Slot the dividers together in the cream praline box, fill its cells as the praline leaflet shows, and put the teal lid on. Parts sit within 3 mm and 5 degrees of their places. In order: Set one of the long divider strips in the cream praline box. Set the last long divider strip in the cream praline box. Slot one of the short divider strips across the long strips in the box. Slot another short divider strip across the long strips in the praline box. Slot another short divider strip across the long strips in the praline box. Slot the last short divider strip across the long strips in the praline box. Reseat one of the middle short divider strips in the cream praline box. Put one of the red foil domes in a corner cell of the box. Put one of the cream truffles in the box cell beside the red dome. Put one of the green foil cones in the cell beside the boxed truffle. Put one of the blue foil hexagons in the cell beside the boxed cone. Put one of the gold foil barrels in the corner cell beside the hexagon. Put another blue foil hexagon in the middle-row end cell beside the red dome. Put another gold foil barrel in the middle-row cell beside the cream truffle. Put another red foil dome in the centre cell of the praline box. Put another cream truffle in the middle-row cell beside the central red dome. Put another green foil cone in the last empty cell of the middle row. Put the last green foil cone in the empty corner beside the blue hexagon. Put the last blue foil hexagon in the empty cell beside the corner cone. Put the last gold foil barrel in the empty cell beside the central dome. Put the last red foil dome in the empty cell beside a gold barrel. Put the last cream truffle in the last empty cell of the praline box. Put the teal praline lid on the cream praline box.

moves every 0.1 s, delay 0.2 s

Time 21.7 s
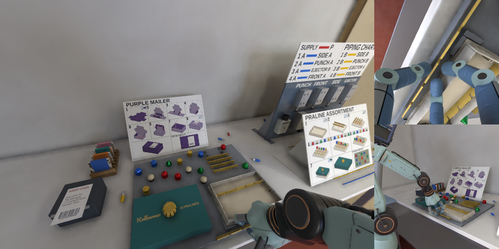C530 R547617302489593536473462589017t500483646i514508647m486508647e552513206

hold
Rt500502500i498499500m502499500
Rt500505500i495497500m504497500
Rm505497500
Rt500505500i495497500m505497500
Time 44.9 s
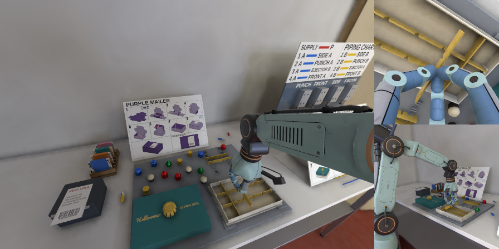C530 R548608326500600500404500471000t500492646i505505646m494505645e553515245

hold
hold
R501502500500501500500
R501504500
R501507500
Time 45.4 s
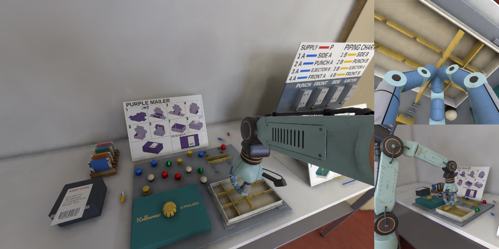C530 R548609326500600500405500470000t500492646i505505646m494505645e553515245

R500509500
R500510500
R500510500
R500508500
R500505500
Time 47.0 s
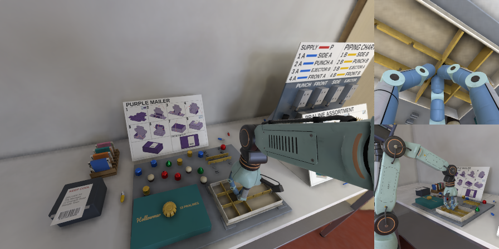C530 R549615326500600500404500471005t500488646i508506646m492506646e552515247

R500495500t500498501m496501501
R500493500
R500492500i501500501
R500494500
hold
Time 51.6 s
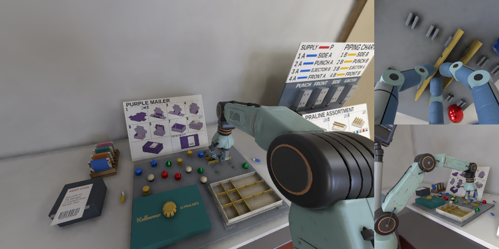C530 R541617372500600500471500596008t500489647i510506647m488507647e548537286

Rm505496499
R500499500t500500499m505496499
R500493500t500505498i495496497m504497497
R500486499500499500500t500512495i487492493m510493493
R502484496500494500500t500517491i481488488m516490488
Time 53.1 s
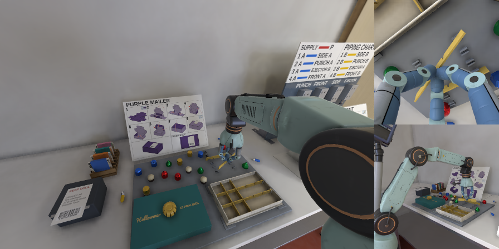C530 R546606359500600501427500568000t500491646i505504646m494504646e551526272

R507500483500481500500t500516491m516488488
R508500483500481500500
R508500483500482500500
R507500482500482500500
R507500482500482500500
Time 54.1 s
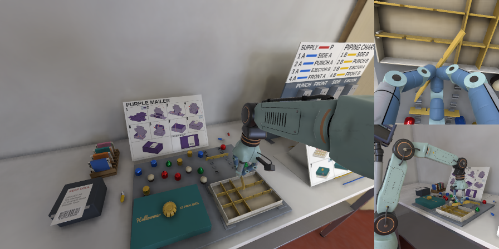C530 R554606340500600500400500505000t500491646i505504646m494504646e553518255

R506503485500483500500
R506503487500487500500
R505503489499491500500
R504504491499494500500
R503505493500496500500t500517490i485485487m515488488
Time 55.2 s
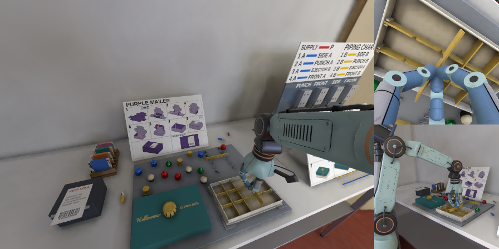C530 R559609329500600500404500471000t500491647i505504646m494504646e553515248

R500507500
R500509500m514487489
R500510500
R500510500
R500508500
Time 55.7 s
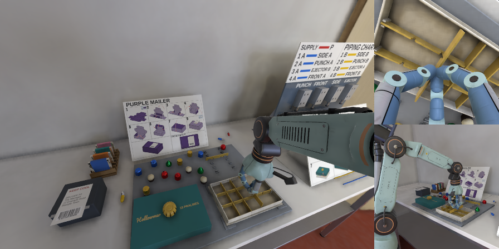C530 R559612329500600500404500471000t500491647i505504646m494504646e553516249

R500506500
hold
hold
hold
Rt500509495i492492494m507493495
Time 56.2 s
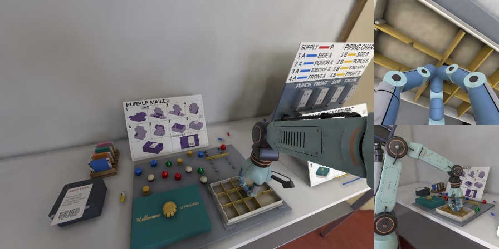C530 R559615329500600500404500471000t500491647i505504646m494504646e553516250

R500499500t500501500i499500500m501500500
Rt500498500i502501500m498501500
R500499500t500496500i504502500m497502500
R500498500t500494499i506503499m494503499
R500497500t500494499i506503500m494503500
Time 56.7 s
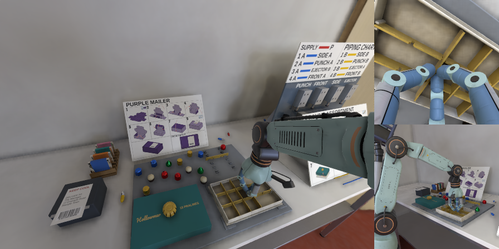C530 R559615329500600500404500471004t500488647i507505646m492505646e553516250

R500497500t500497500i505502501
R500496500
R500493501t500501500
R500491501
R500494500
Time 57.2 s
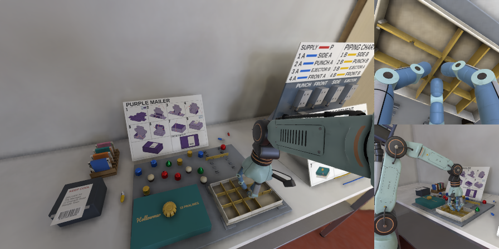C530 R559613329500600500404500471016t500483647i513508646m486508646e553516249

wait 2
R500500500
hold
R500499501t500494500i506503500m495503500
R498496505500502500500
R496493509500505499500i505503500
R494493514500511499500
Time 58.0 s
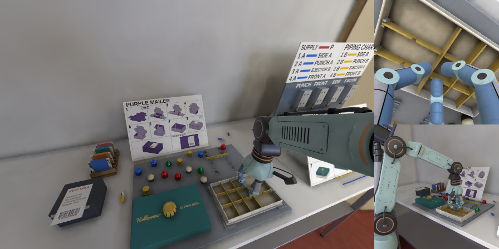C530 R559611330500600500404500471020t500481646i516509646m484509646e553516249

R493495517500516500500
R492497519500518500500
R492497520500519500500
R492498521500520500500
R492499521500520500500
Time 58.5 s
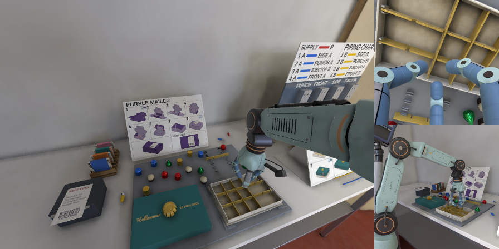C530 R555608338501600500400501496028t500478646i519511647m481511646e553518256

R492500520500519500500
R492500520501519500500
R492500520501519500500
R492500520500519500500
R492500520500519500500
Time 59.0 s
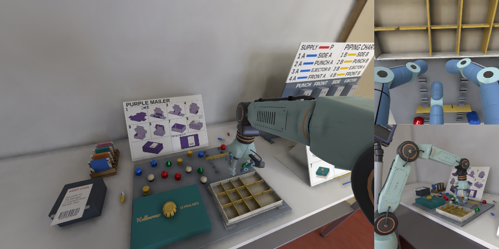C530 R551607349500600500405500532028t500478646i519511647m481511646e552523266

R492500520501519500500
R492500520501519500500
R492500520500519500500
R492501520500519500500
R492501520500519500500
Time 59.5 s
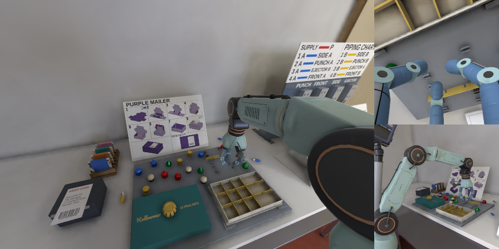C530 R546607360500600500423500564028t500478646i519511647m481511646e550529276

R492501520501519500500
R492502520501519500500
R492503520500519500500
R492504519500518500500
R493504516501514500500
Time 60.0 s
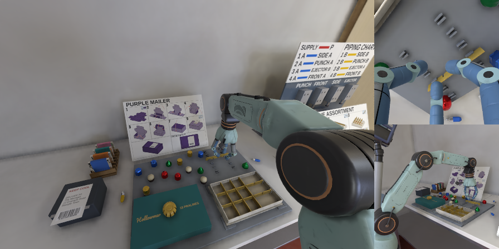C530 R542608371500600500451500587028t500478646i519511647m481511646e548537286

R495504512501510500500
R497505509500506500500
R497506507500503500500
R498504504
hold
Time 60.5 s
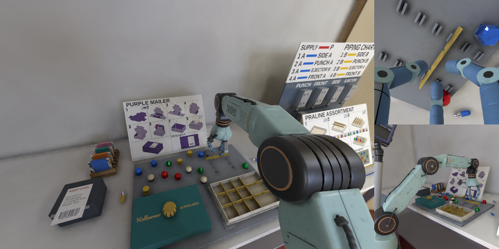C530 R539610378501600500470500595028t500478646i519511647m481511646e547543292

hold
R500504499500501501500t500505500i496498500m504498500
R500509498
R501511499t500505500i496498500m504498500
R500510500t500505500i496497500m504497500
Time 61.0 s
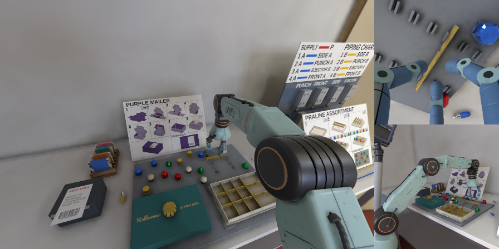C530 R539612378500600500471500596024t500480647i518510647m483510646e547543292

R500508500t500505500i496497500m504497500
R500505500t500505500i496497500m504497500
Rt500505500i495498500m504498500
R500501500t500505500i495498500m504498500
Rt500505500i495498500m504498500
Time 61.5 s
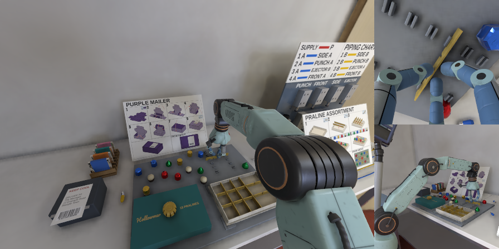C530 R539616378500600500471500596010t500488647i512507647m488507647e547543292

Rt500499500i495497500m505497500
R500499500i500499499
R500493500t500499499m505496499
R501485499500499500500t500509497i492494495m507495495
R503482495500494500500t500516493i484490490m513492490
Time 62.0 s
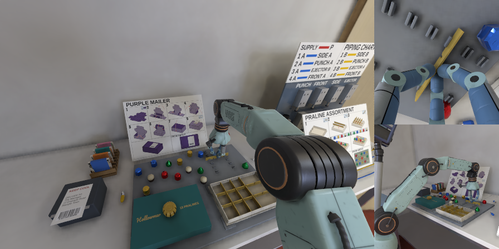C530 R539616378500600500471500596004t500488647i508505647m493505647e547543292

R506484490500489500500t500520490i479488486m518489486
R509487486500485500500t500518490m518489486
R511490484500483500500i481488486m518488486
R511492483500482500500
R512494482500481500500
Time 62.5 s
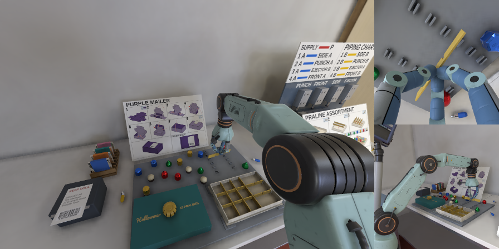C530 R542608374500600500454499589000t500492647i506505646m495505646e549537286

R512496482500481500500
R512498481499482500500
R512499482499482500500
R512500482500481500500
R512500481500481500500m517488487
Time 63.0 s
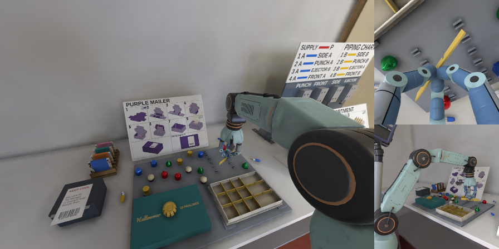C530 R548606364500600500427500568000t500492647i506505646m495504646e551529277

R512499481500482500500
R513499481500482500500
R512500481500481500500
R512500481499481500500
R512500482500481499500
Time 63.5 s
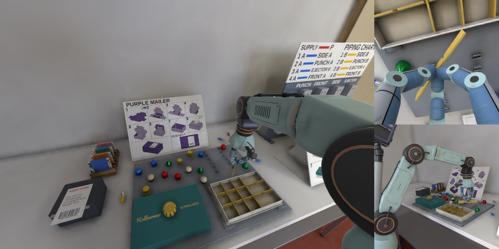C530 R555606354499600501408499539000t500492647i506505646m495504646e553524267

R512500482500481499500
R512500481500482500500
R513501481500482500500
R512501482499482500500
R511502482499482500500
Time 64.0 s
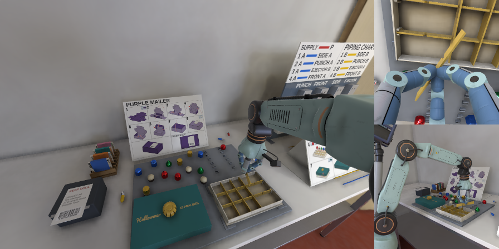C530 R562606343500600501400500504000t500492647i506505646m495504646e554519259

R511502484500483500500
R509503486500487500500
R507503488500491500500
R506504491500494500500
R505505493
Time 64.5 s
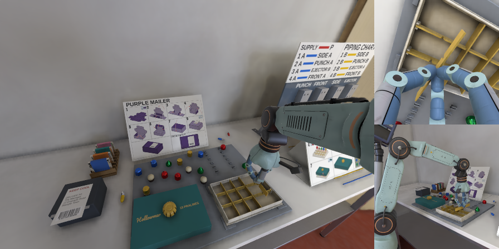C530 R567607335500600500403500475000t500492647i506505646m495504646e554517252

R503504496
hold
hold
R501502500501499500500t500517490m516488488
R502504500502498501500
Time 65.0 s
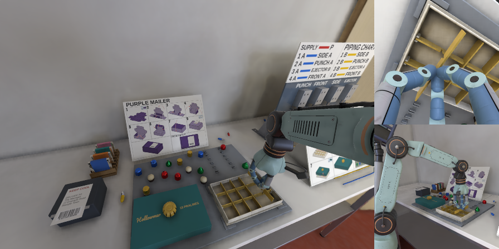C530 R569609332500600500404500472000t500492647i506505646m495504646e554517251

R502506500502498501500
R501509500
R500510500
R500510500
R500508500
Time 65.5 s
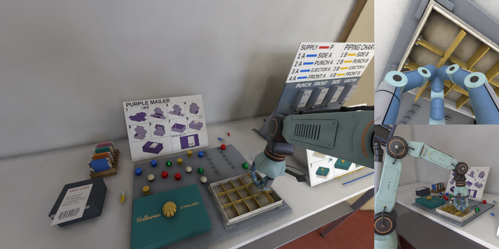C530 R570612332499600503405500469000t500492647i506505646m495504646e554517252

R500506500
hold
hold
hold
Rt500509496i490494494m508494495
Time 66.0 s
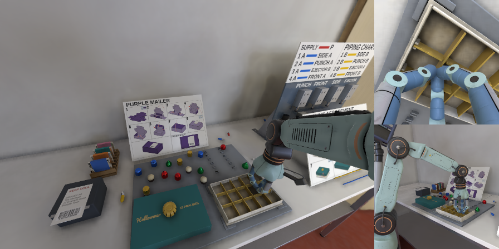C530 R570615332499600503405500469000t500492647i506505646m495504646e555517253

R500499500t500499500i499500500m501500500
Rt500498500i502501500m498501500
R500499500t500496500i504502500m497502500
R500498500t500494499i506502499m494503499
R500497500t500494499i505502500m494502500
R500497500t500497499i504501500
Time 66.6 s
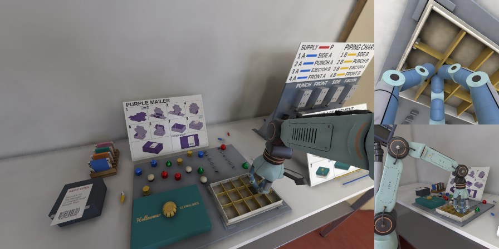C530 R570615332499600503405500469007t500487647i509507646m491506646e554517252

R500496500t500499500i503501501
R500493500
R500491500
R500494500
hold
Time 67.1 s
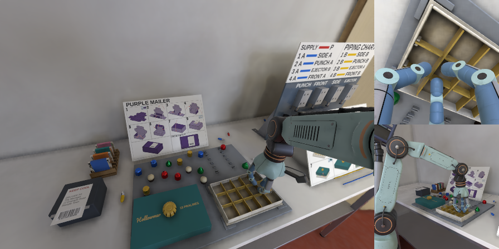C530 R570611332499600503405500469016t500484646i514508647m487508647e554517251

hold
R497495500498500499500
R494491498497501499500
R486491496498501499500
R479495494
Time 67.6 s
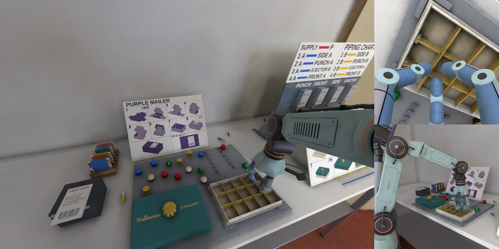C530 R568609332500600500405500470016t500484646i514508647m487508647e554516251

R479501493
R484505495
R490507497
R495508499
hold
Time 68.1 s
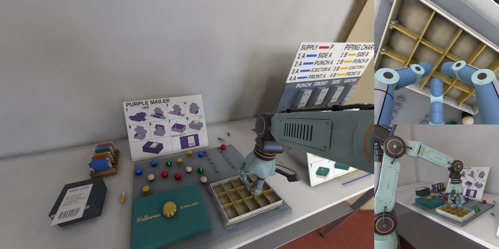C530 R559610329500600500405500470016t500484646i514508647m487508647e553516248

hold
hold
R500504499i499499500m501499500
R500509499500501500500t500504498i494497497m506497497
R500510500t500501500i499499500m501500500
R500507500t500505498i494496497m506496497
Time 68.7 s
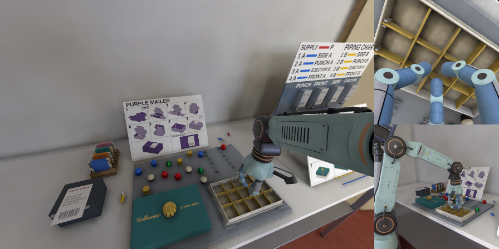C530 R559612329500600500405500470015t500484646i513508647m487507647e553516249

R500505500t500509496i490494494m510494494
R500503500t500498501i501501501m498501501
Rt500497502i505503503
R500501500t500495503
hold
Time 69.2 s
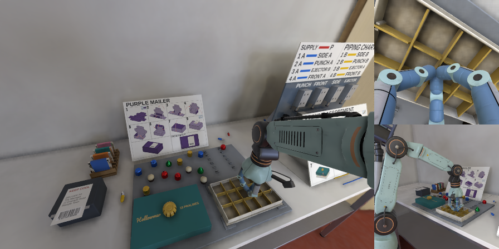C530 R559615329500600500404500471004t500488645i508504644m492504644e553516250

Rt500500501
Rt500501500
Ri502501501m498501501
Ri503501501
Rt500506500i498499501m502499501
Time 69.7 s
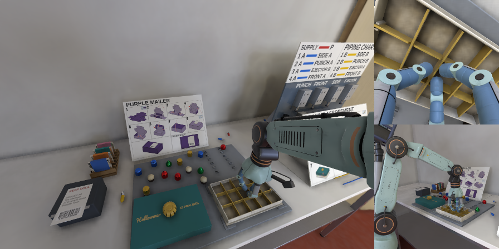C530 R559615329500600500404500471010t500486647i511506646m489507646e553516250

Ri497498501m503498501
Rt500506500
Rt500501500i495497500m505497500
Rt500500499i495496499m501499499
Rt500506497i495496497m505496497
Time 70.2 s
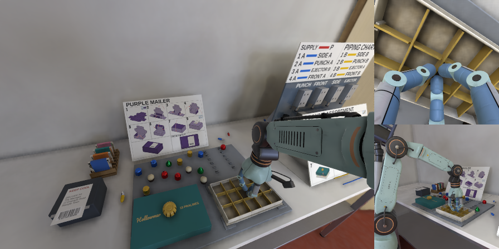C530 R559615329500600500404500471005t500490648i509506647m491506647e553516250

Rt500513493i489493492m511493492
Rt500518491i483489486m519489487
Rt500518490i481488485m520488486
Ri482488486m518488486
Rm518488487
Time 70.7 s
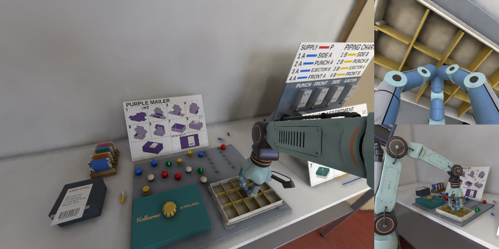C530 R559615329500600500404500471000t500492647i505505646m494505646e553516250

hold
hold
R500499500
R500498500
R500497500
R500497500
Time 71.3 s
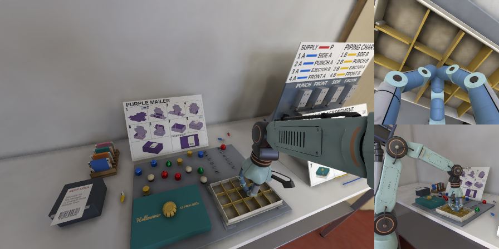C530 R559615329500600500404500471000t500492646i505505646m494505646e553516250

hold
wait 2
R501501500
Ri483487487m517488487
R501502500
R500502500
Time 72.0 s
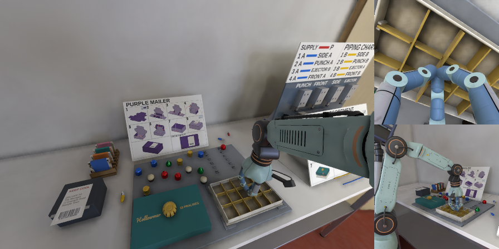C530 R559614329500600500404500471000t500492646i505505646m494505646e553516250

R500502500
hold
R500501500
hold
hold
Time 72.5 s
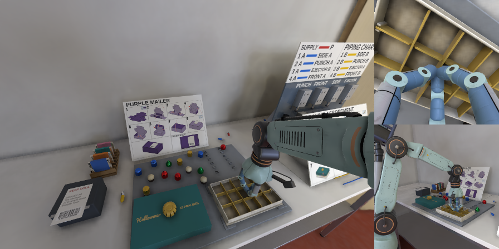C530 R559615329500600500404500471000t500492646i505505646m494505646e553516250

hold
R500499500t500509495i491493494m509494494
Rt500501500i499500500m501500500
Rt500498500i502501500m498501500
R500499500t500496500i503502500m497502500
R500498500t500493499i506503499m495502499
R500497500t500493499i506502500m495502500
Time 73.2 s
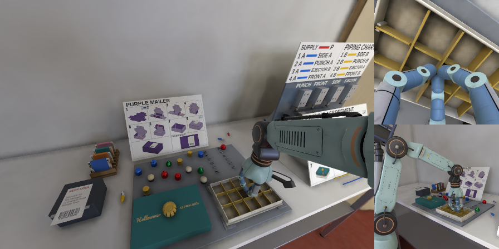C530 R559615329500600500404500471004t500489647i507506646m492507646e553516250

R500497500t500496500
R500496501t500499500m497500501
R500493501
R500491500t500501500i501500500
R500494499
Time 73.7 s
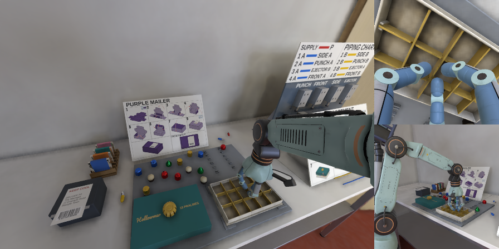C530 R559612329500600500404500471015t500483646i513508646m487508646e553516249

hold
hold
R493493502t500494500i506503500m494503500
R484487504t500484500i514507500m486508500
R469487508i513507500
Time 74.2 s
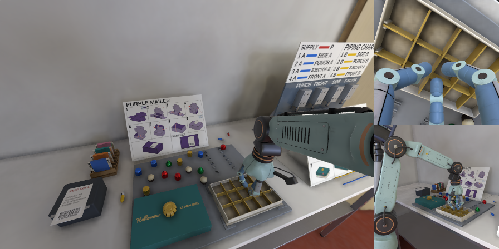C530 R558610329500600500404500471017t500483646i514509646m486508647e553516248

R456490512
R449494513
R447498513
R446500514
R447500514
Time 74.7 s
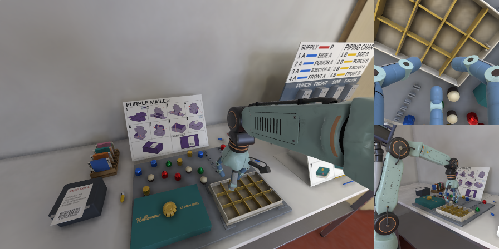C530 R535605335501600500404501471047t500468646i527515646m473515647e551517254

R446500514
R447501514
R447502514
R450504513
R459506510
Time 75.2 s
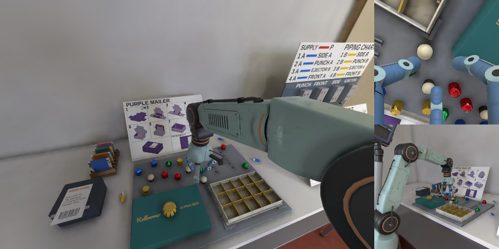C530 R506605343501600500404500471047t500468646i527516646m473516647e541524266

R468507508
R480508505
R489508503
R496506501
R499502500501500500500
